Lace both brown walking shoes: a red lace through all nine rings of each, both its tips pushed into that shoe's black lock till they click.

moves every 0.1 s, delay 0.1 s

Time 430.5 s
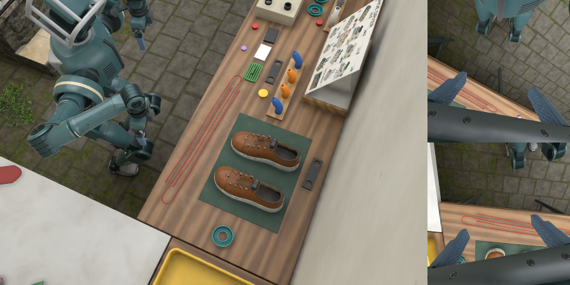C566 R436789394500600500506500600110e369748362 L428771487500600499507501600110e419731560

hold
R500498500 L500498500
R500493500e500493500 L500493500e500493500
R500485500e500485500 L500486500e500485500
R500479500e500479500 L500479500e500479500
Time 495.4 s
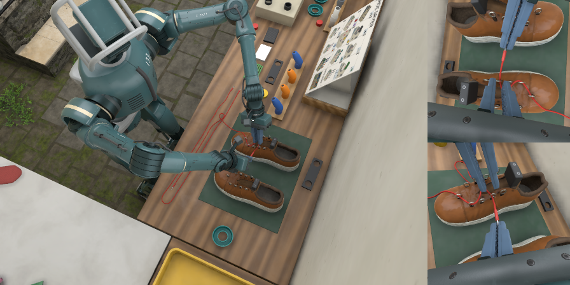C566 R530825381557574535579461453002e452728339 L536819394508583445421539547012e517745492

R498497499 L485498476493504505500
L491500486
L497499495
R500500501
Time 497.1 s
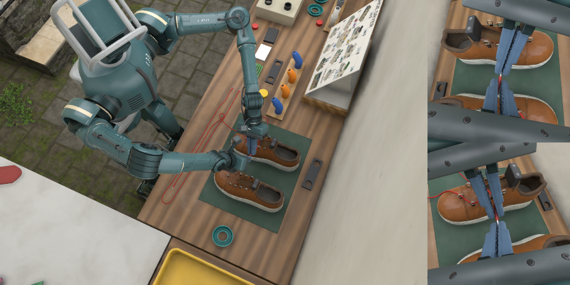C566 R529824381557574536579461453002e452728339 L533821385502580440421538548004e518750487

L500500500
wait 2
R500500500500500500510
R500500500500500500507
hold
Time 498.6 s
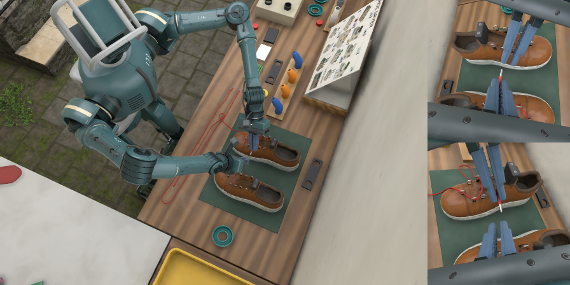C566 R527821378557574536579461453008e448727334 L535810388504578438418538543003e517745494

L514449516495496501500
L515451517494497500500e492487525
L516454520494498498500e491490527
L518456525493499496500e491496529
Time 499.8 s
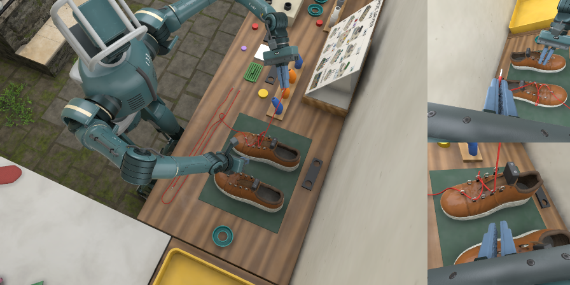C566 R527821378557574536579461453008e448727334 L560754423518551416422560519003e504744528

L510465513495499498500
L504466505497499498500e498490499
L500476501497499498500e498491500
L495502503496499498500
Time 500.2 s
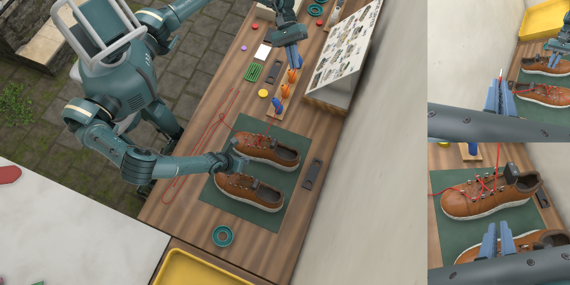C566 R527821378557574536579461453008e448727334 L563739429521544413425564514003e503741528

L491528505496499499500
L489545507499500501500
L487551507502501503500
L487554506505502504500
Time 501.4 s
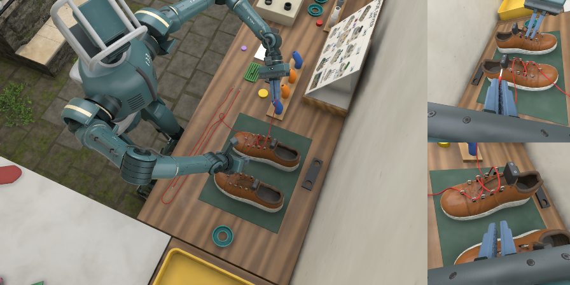C566 R527821378557574536579461453008e448727334 L556803428508555417416548524003e504760531

R498502504500499501500 L507542475502501505500e520513468
R498503508499498501500e493527477 L507531475502501503500
R505500505496499497500e488543466 L504520480
R517495506490499491500e497541480 L500512485501500501500
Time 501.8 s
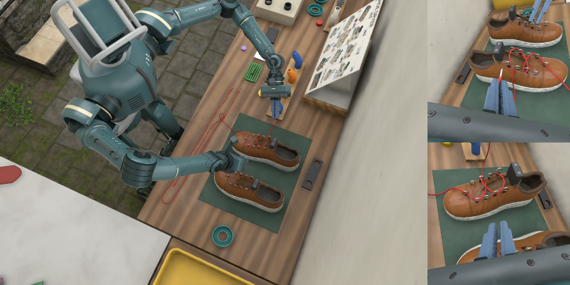C566 R526822381556575536580461455008e445737327 L558817419503557418414543526003e510765519

R523494517484497489500e511529501 L497508491
R525494526482495489500e521516517 L497505495
R525495528481495489500e525508526 L496503496
R524495529481495489500e527503533 L496502496
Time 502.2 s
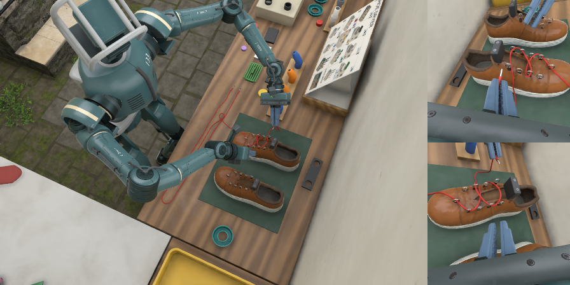C566 R536820388566572522575441470008e453745332 L557820415503558418413542526003e511766517

R523495529482495491500e525500535 L496503496
R520496525486496494500 L496506496
R515500519490497496500 L496508495
R509507512495499498500 L496510495
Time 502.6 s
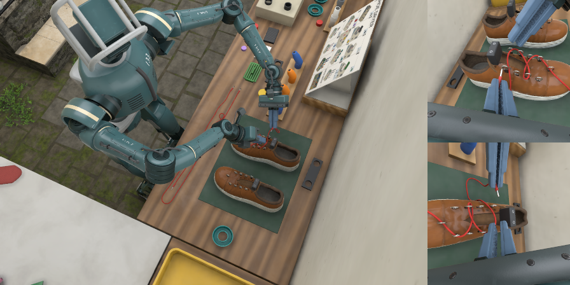C566 R546818400573567510568427492008e462745345 L555822413503558418413542526003e512767516

R504511506 L498511496
R501507502 L499507498
hold
hold
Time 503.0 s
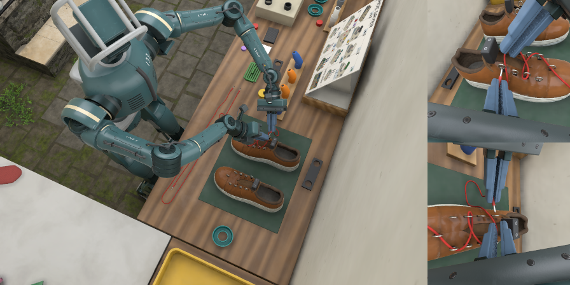C566 R547821402574567509568427493008e463748347 L554825412503558418413542526003e512769515

R500500500
hold
hold
hold
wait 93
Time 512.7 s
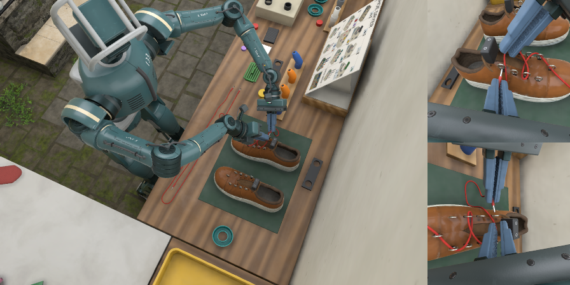C566 R547821402574567509568427493008e463748347 L555825412503558418413542526003e512769515

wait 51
R501502500503501507500 L500500498
R502503501506503513500 L500500497499499499500
R503503502507504515500 L500500496
R502504502507504514500 L499500495
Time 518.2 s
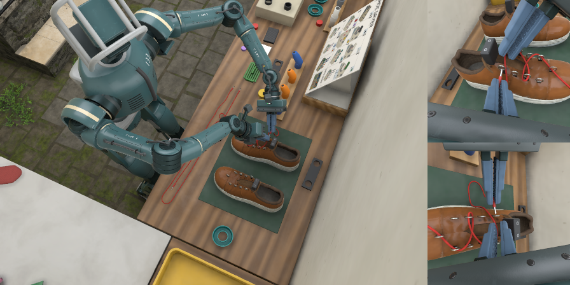C566 R548823402561578512579441484008e464745351 L554825410504557418413543525003e512769514

R503503501506503512500e504504507 L498499493
R503505501505503511500 L497498493
R503506501505503510500 L497497493
R503505501504502508500 L497497493
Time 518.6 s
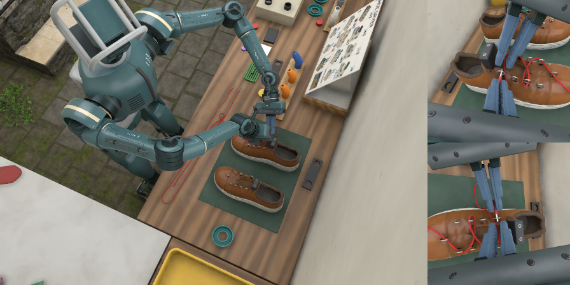C566 R549824403550585515585454477008e466749353 L553825408504557418413543525003e513768513

R502503500502501505500 L498498495
hold
hold
hold
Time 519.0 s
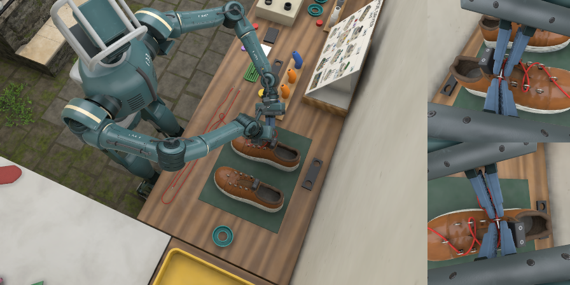C566 R550825403547587516587458475008e466751354 L553824407504557418413543525003e513768512

R500500500500500500492
hold
hold
hold
hold
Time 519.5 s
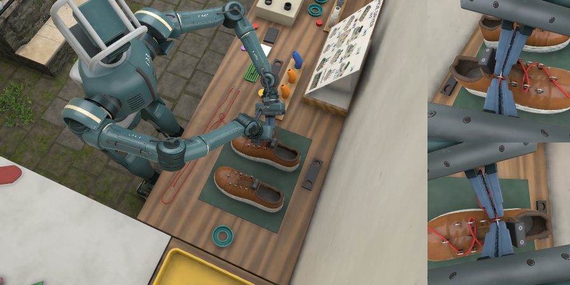C566 R550825403547587516587458475002e466751354 L553824407504557418413543525003e513768512

hold
L500500500500500500510
L500500500500500500505
hold
hold
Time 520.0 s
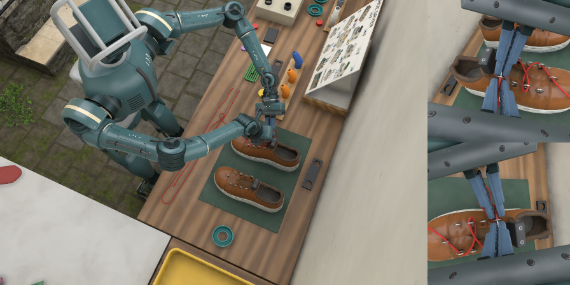C566 R550825403547587516587458475002e466751354 L553824407504557418413543525007e513768512

R499499497500501500500
R496498492498502500500
R495496489496502501500
R494494489495502502500
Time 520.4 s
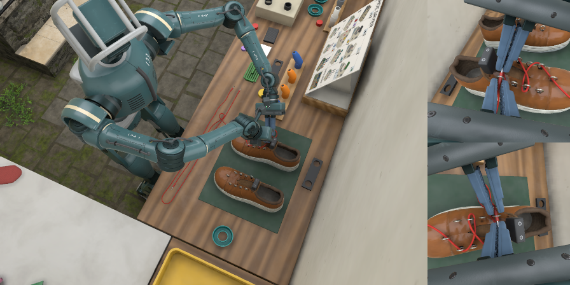C566 R548824400546588513587458475002e466748353 L553824407504557418413543525007e513768512

R494493489496502501500
R493492489497501501500
R493491490500500500500 L499498503
R493492492503499500500e492491487 L499494508
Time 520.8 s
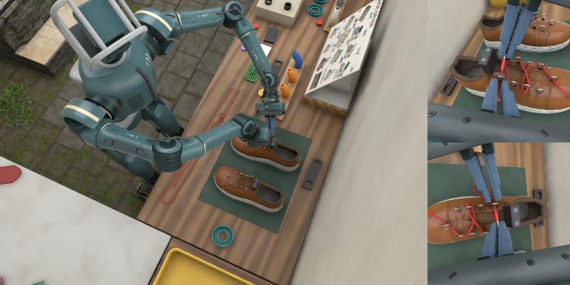C566 R545821395546588509587458475002e464744350 L553824408504557418413543525007e513768513

R494492493507498498500 L499491508500501500505
R496494496511498495500 L498492504500503501500
R497498498515499493500 L497493500499505501500
R498499499517499493500 L497494499498506501500
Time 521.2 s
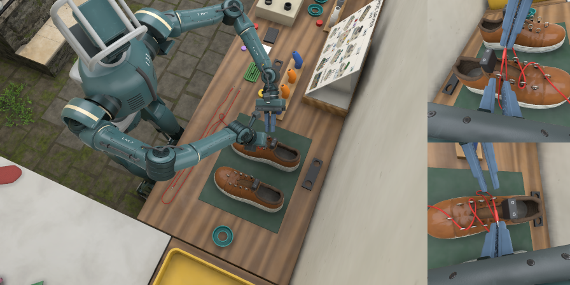C566 R544819393551583523585456470002e459745340 L552820409501557418414542529012e512767515

R499498500516499493500 L496493497498507501500
R499498501515499494500 L494490494498508501500
R499498501514499494500 L490486487498509501500
R498498501513499495500 L487483477497510501500
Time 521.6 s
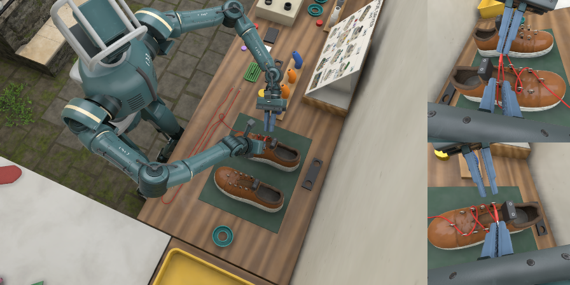C566 R543818394558569543581457460002e453752331 L548815405488554416418542539012e513768512

R499499501510500496500 L488485477497509501500
L494492488
hold
R500499501
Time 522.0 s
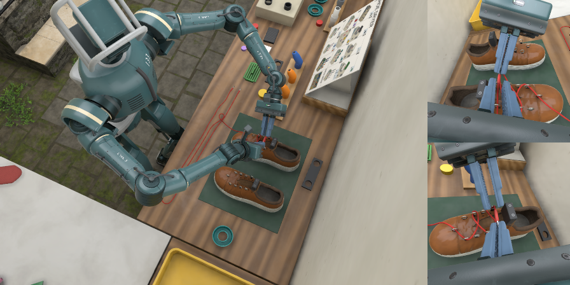C566 R543818394560565547580457457002e451756328 L546812401483552416420543543012e514768508

hold
hold
hold
L499502498501500499500
L499504495
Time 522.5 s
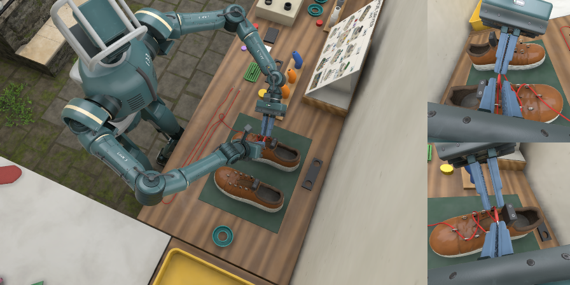C566 R543817394560565547580457457002e451756328 L546812401483552416420543542012e514768508

L499504493
L499505493
hold
hold
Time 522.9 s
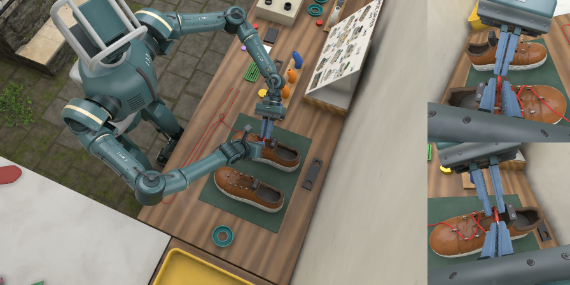C566 R543817394560565547580457457002e451756328 L545814398483553417421543543012e515769505

hold
L500500500500500499488
hold
hold
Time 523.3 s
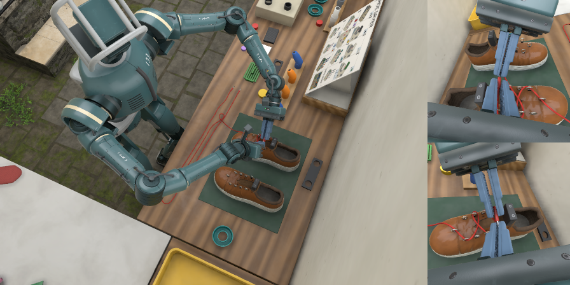C566 R543817394560565547580457457002e451756328 L546814398484553417421544543005e515769506

hold
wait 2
R500500500500500500510
R500500500500500500507
hold
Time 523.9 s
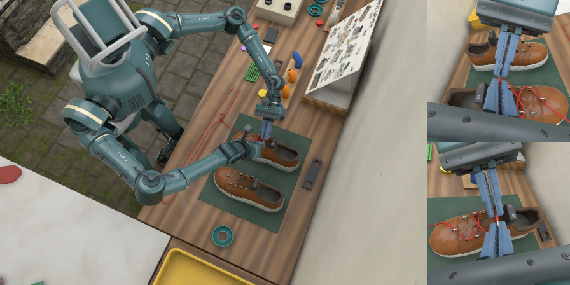C566 R543817394560565547580457457008e451756328 L545814398484553417421544543004e515769506

hold
R497498497
R492495491
R491494489 L501494501501501499500
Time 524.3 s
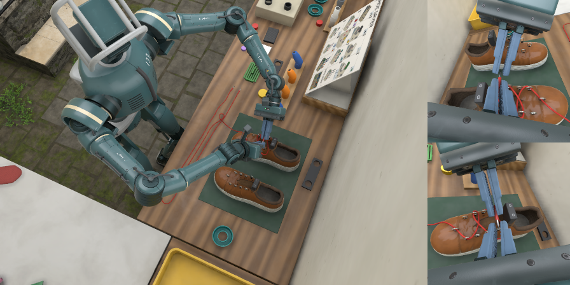C566 R541816393560565547580457457008e450755327 L545814398484553417421544543004e515769506

L503483503503501496500
R499499499 L507469505506501492500
Re500501500 L509458507509503489500e501460501
L511453509510504487500
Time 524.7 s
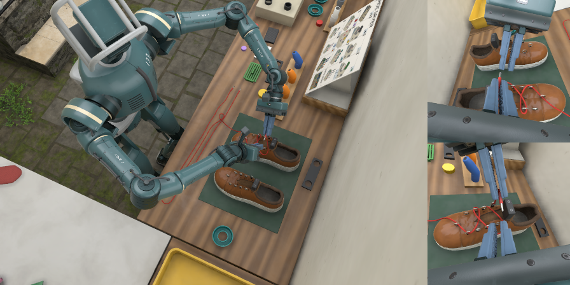C566 R540815391560565547580457458008e448755325 L548799400489563423429549550004e515758506

R500500499 L512457511509504485500
L515467514508504485500
L518477516506504485500
L519483518505504485500
